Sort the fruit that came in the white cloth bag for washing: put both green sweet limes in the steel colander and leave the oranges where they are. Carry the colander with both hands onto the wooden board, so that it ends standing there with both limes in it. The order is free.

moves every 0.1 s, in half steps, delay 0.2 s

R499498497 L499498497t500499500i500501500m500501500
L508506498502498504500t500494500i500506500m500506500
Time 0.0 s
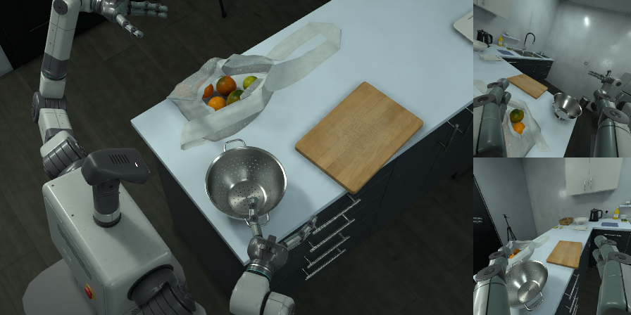C559 R518835413536507593593506464126t500425646i512574647m488574647e505920332 L429828562591507459463467413126t500575645i512426647m488426647e338899539

L526518499506496513500t500488500i500512500m500512500
L545532498510494522500t500489500i500511500m500511500
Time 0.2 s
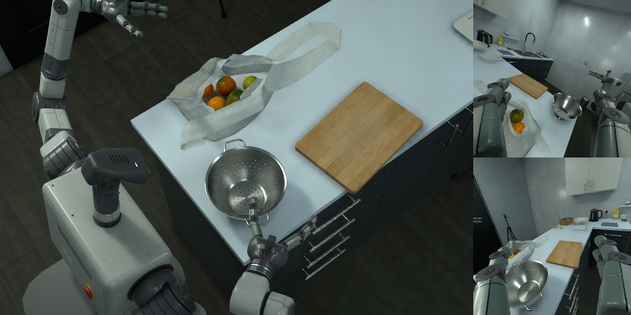C559 R518835413536507593593506464126t500425646i512574647m488574647e505920332 L430829562591508459464467413126t500573646i512428647m488428647e338899539

L559544497513492529500t500491500i500511500m500511500
L567552497516490532500t500493500i500511500m500511500
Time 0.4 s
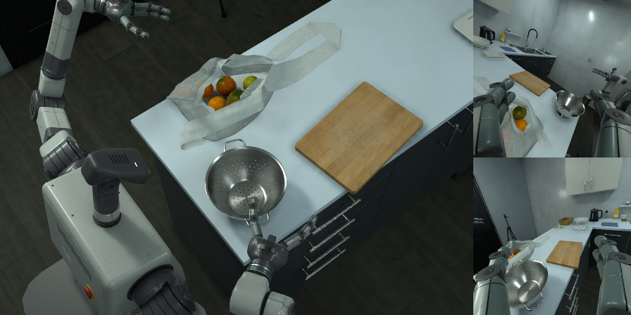C559 R518835413536507593593506464126t500425646i512574647m488574647e505920332 L435833563591516461468467411110t500564646i512437647m488437647e337895540

L568552498516490532500t500495500i500511500m500511500
L559544497513490529500t500494500i500511500m500511500
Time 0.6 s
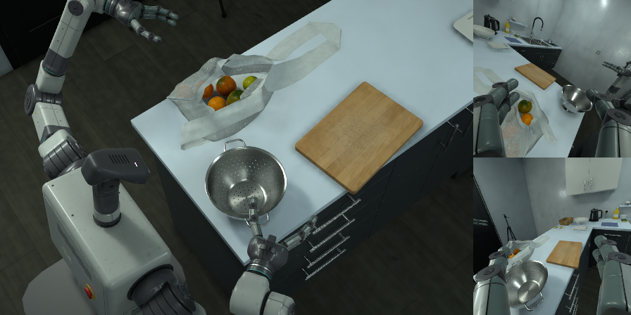C559 R518835413536507593593506464126t500425646i512574647m488574647e505920332 L442839563589529466475469408099t500560646i512443647m488443647e334888541

L542530499511492520500t500493500i500504500m500504500
L529520498508494514500t500492500i500504500m500504500e477406496
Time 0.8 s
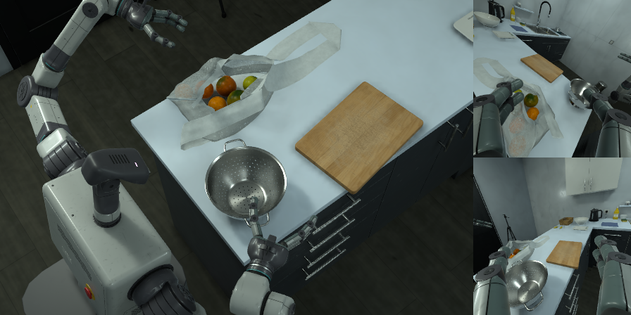C559 R518835413536507593593506464126t500425646i512574647m488574647e505920332 L449845563586541470481471406089t500556646i512450647m488450647e332879542

L524518498506496513500t500492500i500504500m500504500e463372481
L523520500506494513500t500499500i500504500m500504500e469348470
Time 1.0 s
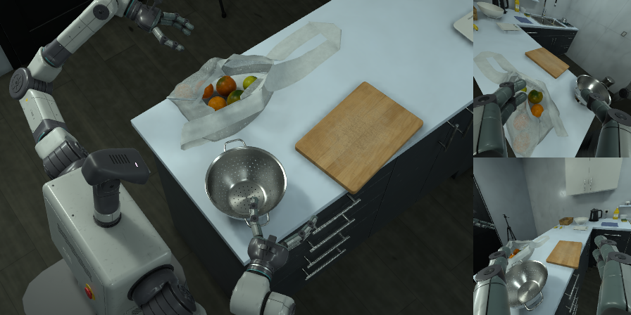C559 R518835413536507593593506464126t500425646i512574647m488574647e505920332 L452847563584546473485473405082t500552646i512452647m488452647e329870542

L531526499507494516500i500501500m500501500e497354473
L547534499510492522500t500498500i500501500m500501500e530362480
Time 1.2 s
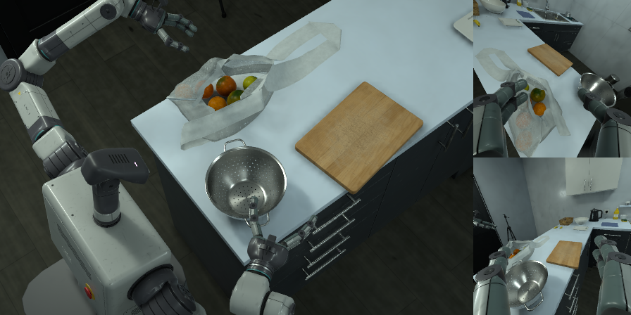C559 R518835413536507593593506464126t500425646i512574647m488574647e505920332 L455850564582551475488474404076t500548646i512455647m488455647e326854539

L562544497513492529500t500493500i500506500m500506500e559378490
L569554496516490532500t500499500i500500499m500500499
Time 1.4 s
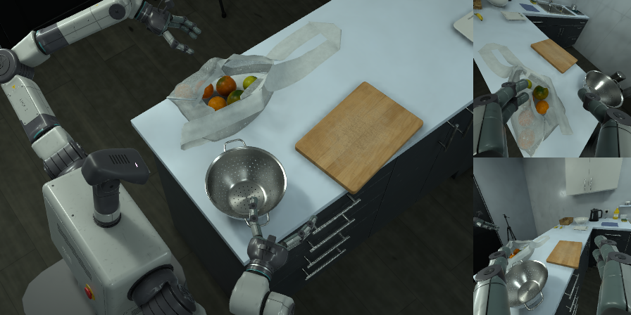C559 R518835413536507593593506464126t500425646i512574647m488574647e505920332 L459854564579558479492476403077t500549646i512455647m488455647e328840537

L573554498516490532500t500499500i500499500m500499500
L573556498518490533500t500500499
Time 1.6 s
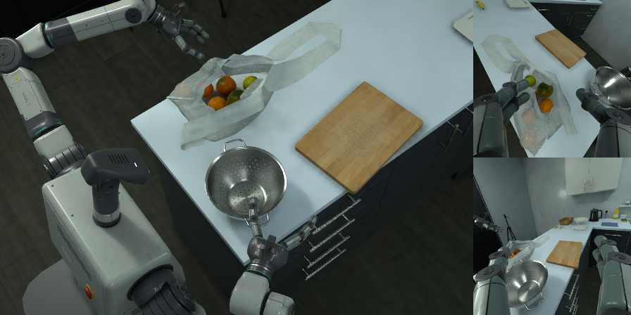C559 R518835413536507593593506464126t500425646i512574647m488574647e505920332 L467860564572568485498481402070t500545646i512458647m488458647e336828536

L570554499516490532500
L567550500517490531500e619450490
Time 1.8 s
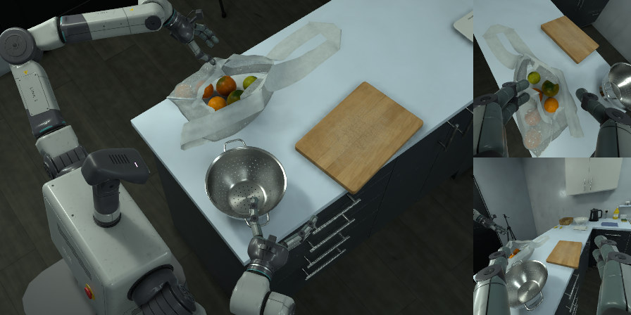C559 R518835413536507593593506464126t500425646i512574647m488574647e505920332 L474867565563577492503487401073t500546646i512456647m488456647e347817534

L558544499514490527500e603482502
L547536499511492520500e583500509
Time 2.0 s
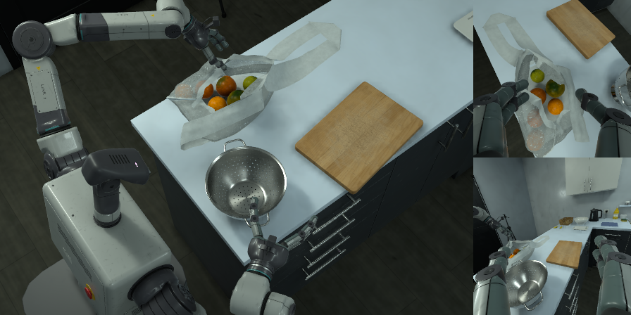C559 R519835413536507593593506464126t500425646i512574647m488574647e505920332 L482872565553584498508493401073t500545645i512456647m488456647e360811533

L531522499508494514500e558508508
L512508500
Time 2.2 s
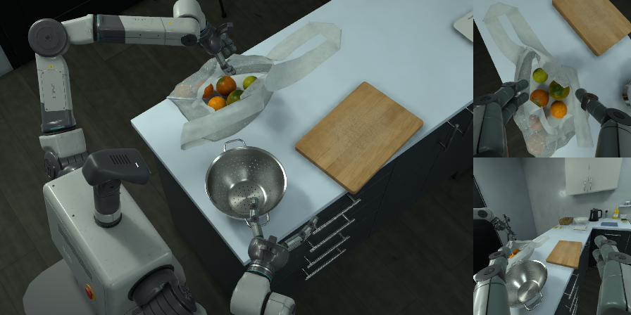C559 R519835413536507593593506464126t500425646i512574647m488574647e505920332 L487877565546589503511498401073t500545645i512456647m488456647e369811534

hold
hold
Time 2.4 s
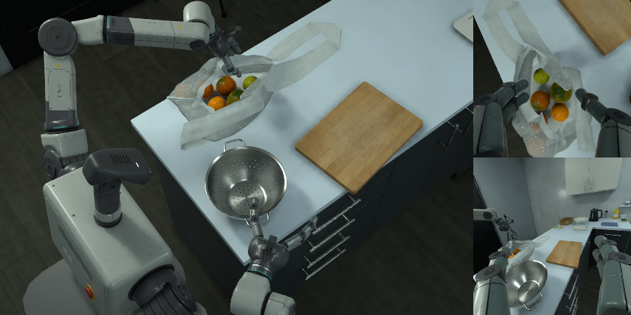C559 R519835413536507593593506464126t500425646i512574647m488574647e505920332 L489879565543590505512500401073t500545645i512456647m488456647e372812534

hold
L498498499
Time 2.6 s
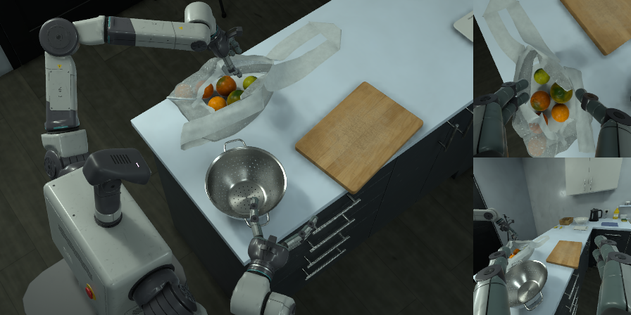C559 R518835413536507593593506464126t500425646i512574647m488574647e505920332 L489879565543590505512500401073t500545645i512456647m488456647e372812534

hold
L498496499
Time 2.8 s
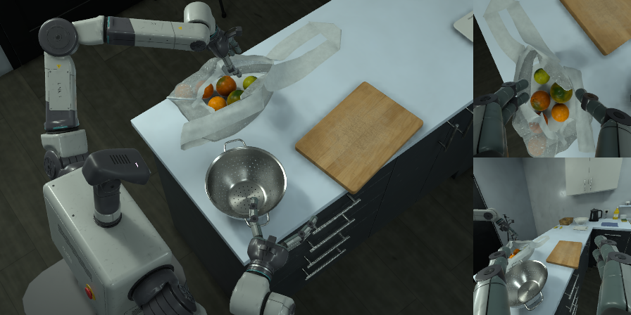C559 R518835413536507593593506464126t500425646i512574647m488574647e505920332 L489879565543590505512500401073t500545645i512456647m488456647e372812534

L496494500
hold
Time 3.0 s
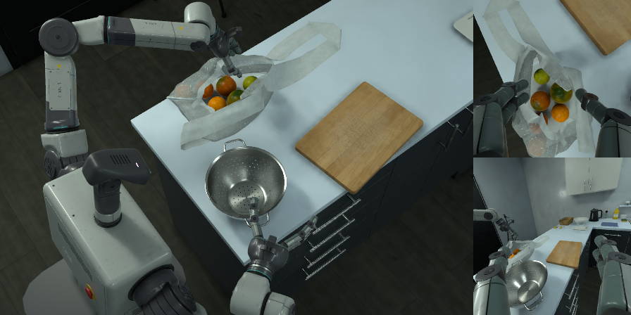C559 R519835413536507593593506464126t500425646i512574647m488574647e505920332 L489879565543590505512500401073t500545645i512456647m488456647e372812534

hold
hold
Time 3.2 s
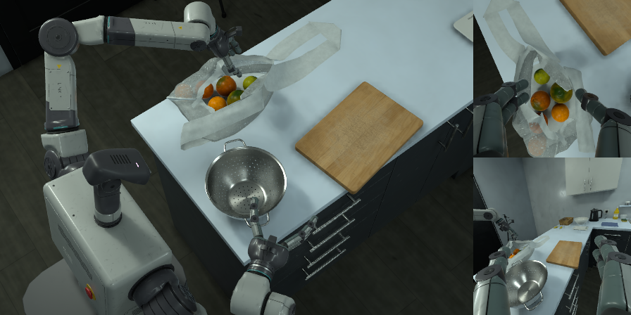C559 R518835413536507593593506464126t500425646i512574647m488574647e505920332 L489878565543590505512500401073t500545645i512456647m488456647e371812534

L503522506500498500500t500499501i500501500m500501500e511522518
L508546514e510546534
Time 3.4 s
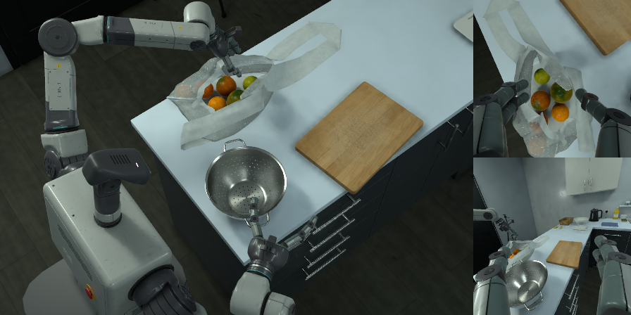C559 R518835413536507593593506464126t500425646i512574647m488574647e505920332 L489878565543590505512500401073t500545645i512456647m488456647e371812534

L509568521498496499500t500499500e516552537
L507574527498494499500e520540525
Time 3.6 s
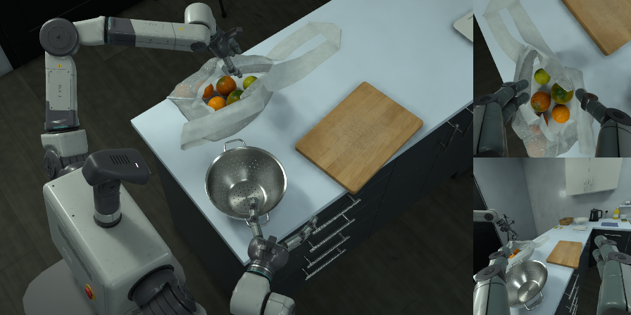C559 R518835412536507593593506464126t500425646i512574647m488574647e505920332 L490883566543590506513500401072t500545646i512456647m488456647e372816538

L504574530499494497500
L500568528499496497500
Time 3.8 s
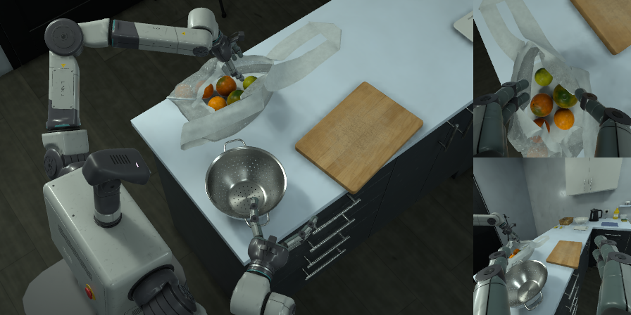C559 R518835413536507593593506464126t500425646i512574647m488574647e505920332 L491891569543590506515499401071t500544646i512456647m488456647e374820541

L499560525
L501552522
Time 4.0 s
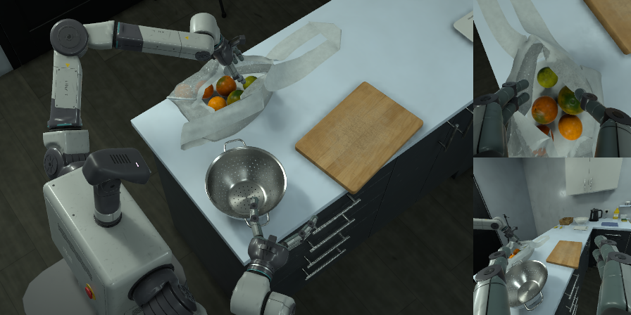C559 R518835413536507593593506464126t500425646i512574647m488574647e505920332 L491899573544590506517498401071t500544645i512456647m488456647e375823542

L507546516
L514538508
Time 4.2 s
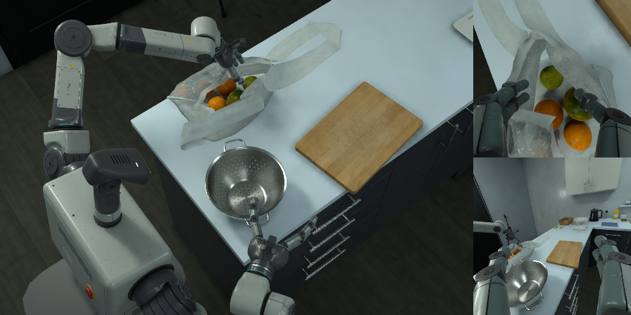C559 R518835413536507593593506464126t500425646i512574647m488574647e505920332 L492905575544590506517498401071t500544645i512456647m488456647e377826543

L519532499e531520506
L521528496e524528510
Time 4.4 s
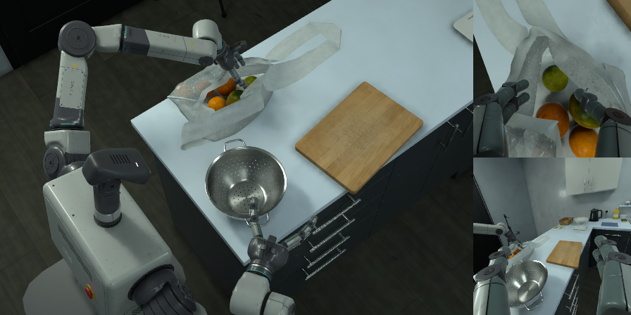C559 R518835413536507593593506464126t500425646i512574647m488574647e505920332 L493910576544590506517498401071t500544645i512456647m488456647e380827544

L519526495500498500500e525526508
L517526494
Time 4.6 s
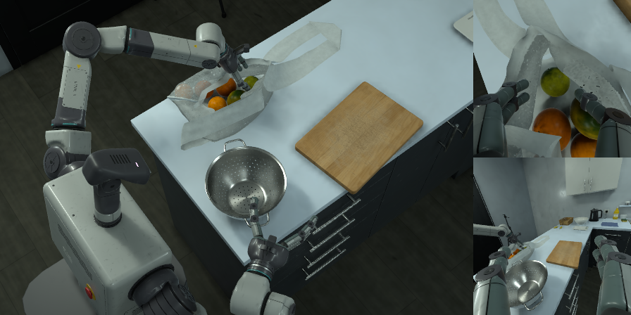C559 R518835413536507593593506464126t500425646i512574647m488574647e505920332 L496913576544590506517498401071t500544645i512456647m488456647e382830545

L515522495
L511520493
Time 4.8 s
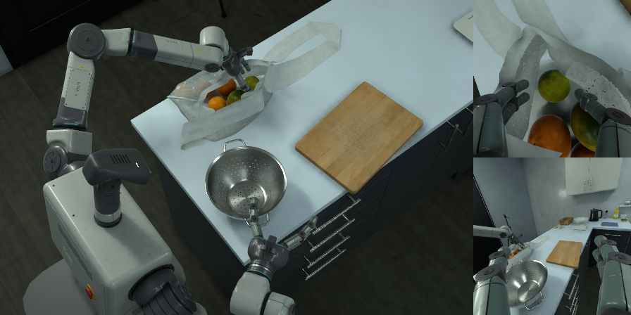C559 R518835413536507593593506464126t500425646i512574647m488574647e505920332 L498916576543590506518498402071t500544645i512456647m488456647e384831545

L505512496
L499502497
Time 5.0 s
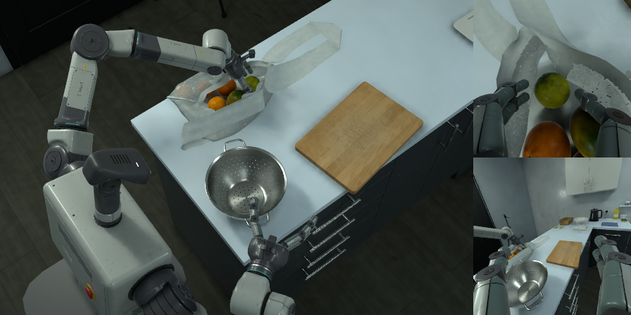C559 R518835413536507593593506464126t500425646i512574647m488574647e505920332 L499919575543590506518498402071t500544645i512456647m488456647e386832545

hold
Lt500497500i500502500m500502500
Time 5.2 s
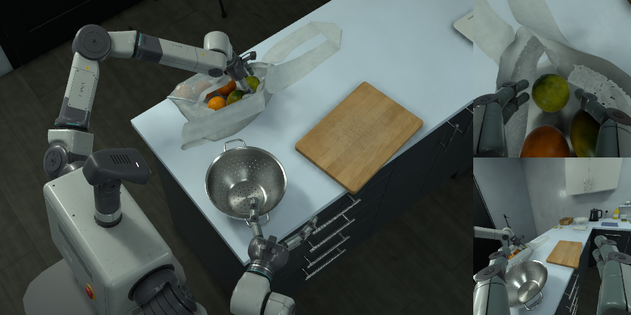C559 R518835413536507593593506464126t500425646i512574647m488574647e505920332 L499919575544590506518498402071t500544645i512456647m488456647e387832545

Lt500492500i500508500m500508500
Lt500488500i500512500m500512500
Lt500488500i500512500m500512500
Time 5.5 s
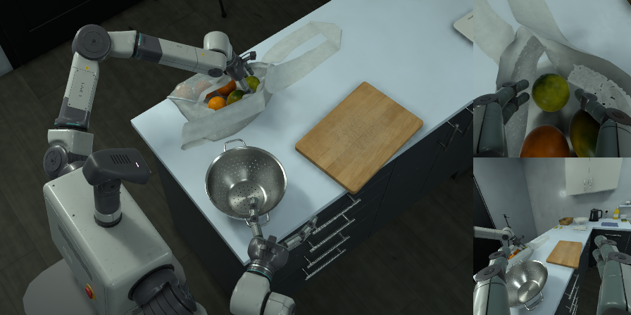C559 R518835413536507593593506464126t500425646i512574647m488574647e505920332 L499919575544590506518498402068t500543645i512457647m488457647e387832545

Lt500489500i500500499m500512500
Lt500495499i500504499m500504499
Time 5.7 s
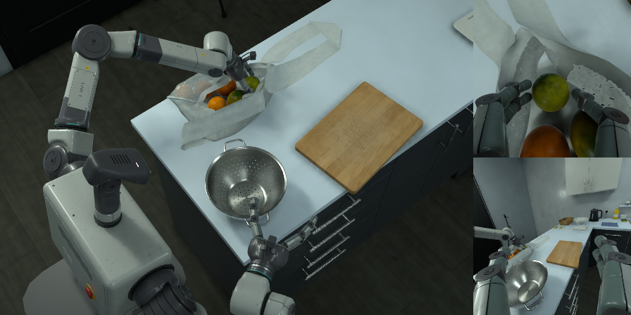C559 R518835413536507593593506464126t500425646i512574647m488574647e505920332 L499919575544590506518498402055t500536646i512464647m488464647e387832545

Lt500489497i500509498m500508498
Lt500485496i500513498m500512497
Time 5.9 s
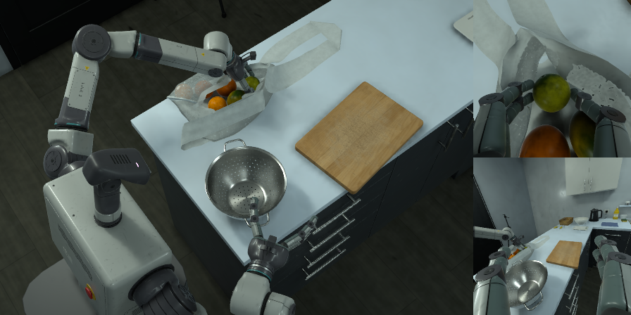C559 R518835413536507593593506464126t500425646i512574647m488574647e505920332 L499919575544590506518498402053t500535646i512464647m488465648e386832545

L498494499
L491480499
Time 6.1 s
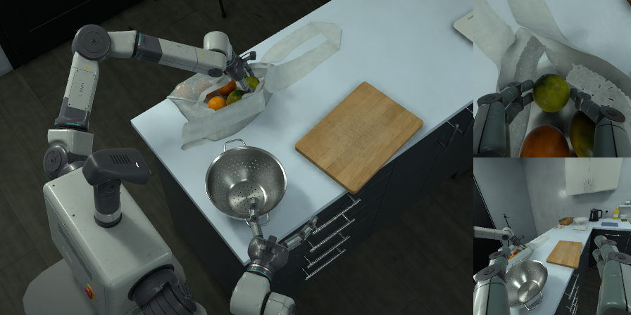C559 R518835413536507593593506464126t500425646i512574647m488574647e505920332 L499919575544590506518498402052t500534645i512465646m488466647e387832545

L484462500
L480450502
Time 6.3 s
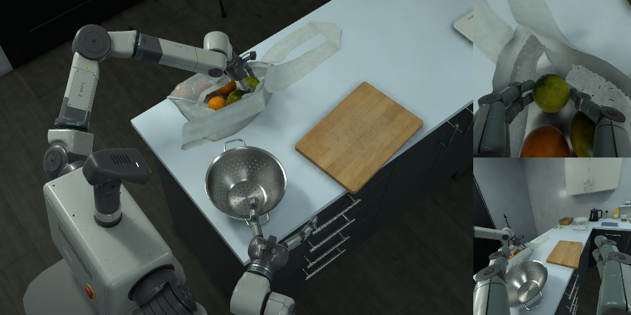C559 R519835413536507593593506464126t500425646i512574647m488574647e505920332 L499919575543590506518498402051t500534645i512466646m488466647e386832545

L480446502
L484444500
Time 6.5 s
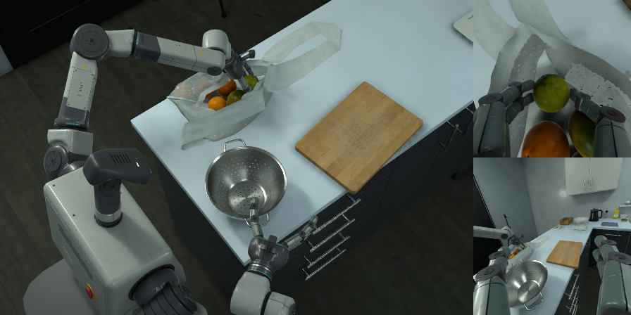C559 R519835413536507593593506464126t500425646i512574647m488574647e505920332 L498915575544590506518498402051t500534645i512466646m488466647e383830545

L487442499
L490432501
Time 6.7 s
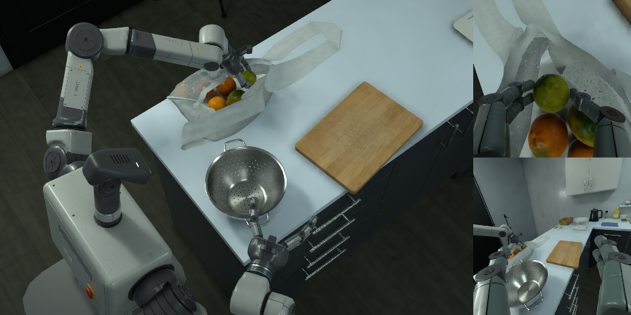C559 R518835413536507593593506464126t500425646i512574647m488574647e505920332 L496909575544590506518498402051t500534645i512466646m488466647e380829545

L490424501
L494422499
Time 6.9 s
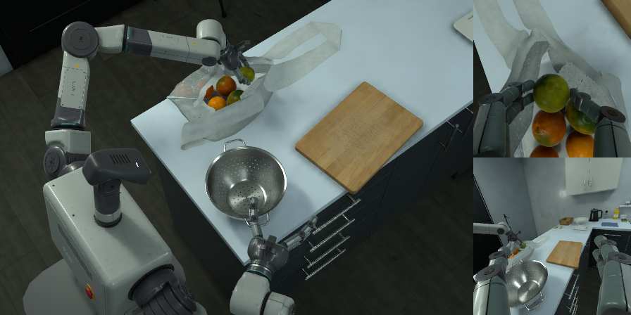C559 R518835413536507593593506464126t500425646i512574647m488574647e505920332 L495903575544590506518498402051t500534645i512466646m488466647e378827544

L497424498
L498436499
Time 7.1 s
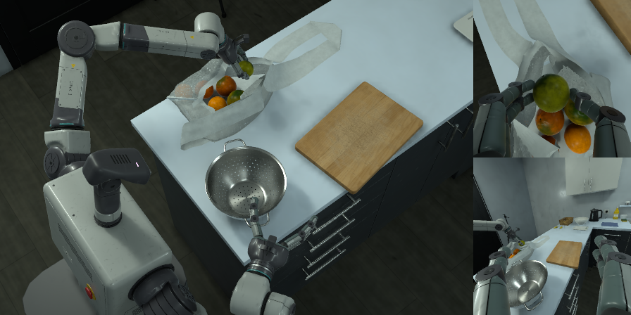C559 R518835413536507593593506464126t500425646i512574647m488574647e505920332 L494895576544590506518498402051t500534645i512466646m488466647e377825543

L498450499
L498472499
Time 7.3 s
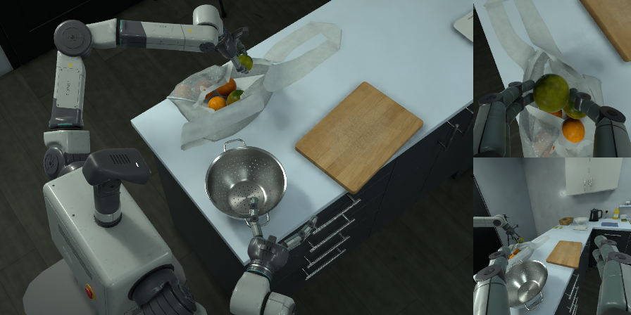C559 R518835413536507593593506464126t500425646i512574647m488574647e505920332 L494888576544590506518498402051t500534645i512466646m488466647e376823542

hold
hold
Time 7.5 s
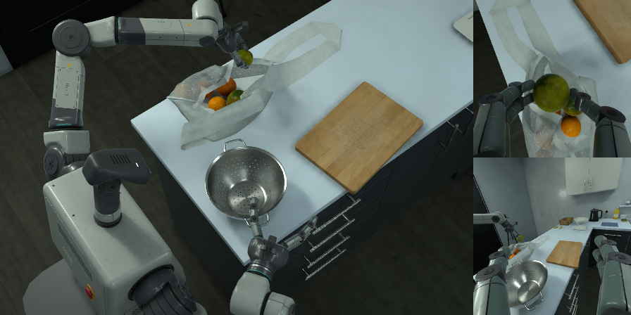C559 R518835413536507593593506464126t500425646i512574647m488574647e505920332 L494884576544590506518498402051t500534645i512466646m488466647e376823542

hold
L499496474501504498500
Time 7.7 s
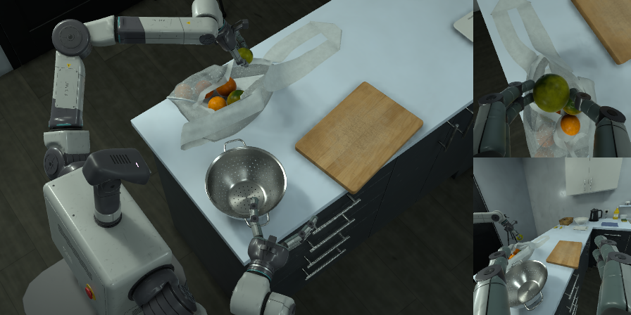C559 R518835413536507593593506464126t500425646i512574647m488574647e505920332 L494883576544590506518498402051t500534645i512466646m488466647e377823542

L500496444501506498500
L501496419500508496500
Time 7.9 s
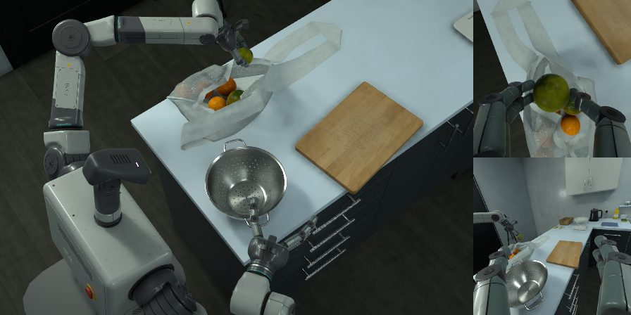C559 R518835413536507593593506464126t500425646i512574647m488574647e505920332 L494883574544590506517498401051t500534645i512466646m488466647e376822542

L502496404500510496500
L502496397500512496500
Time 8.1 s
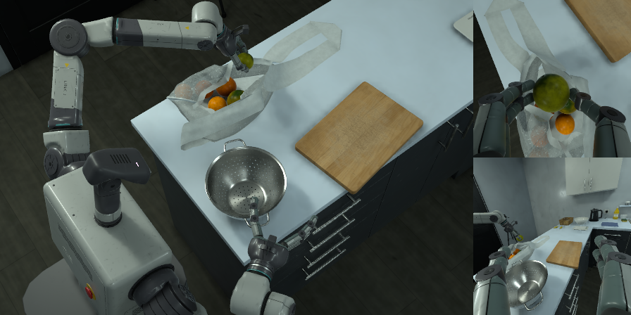C559 R518835413536507593593506464126t500425646i512574647m488574647e505920332 L495883566545589505514498401051t500534645i512466646m488466647e374821541

L503496395500512496500
L502498393500512496500
